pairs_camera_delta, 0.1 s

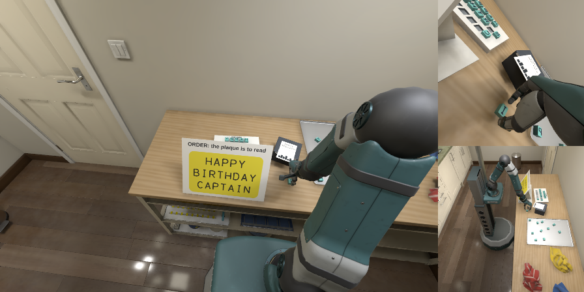R 334 150 801, 13 73 67, 16 -69 71, 20, tips 15 22 125, 15 71 125, 7 43 74. Base. Camera 747, 0 -64 -77

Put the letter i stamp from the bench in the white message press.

position x=+0 y=+7 z=+9 rotation rx=+0.1 ry=-0.1 rz=+0.0 grip=-9 thumb thumb_x=+1 thumb_y=+7 thumb_z=+0 index index_x=+0 index_y=-5 index_z=+0 middle middle_x=+0 middle_y=+0 middle_z=+0 | base forward=+0 left=+0 turn_left=+0.0
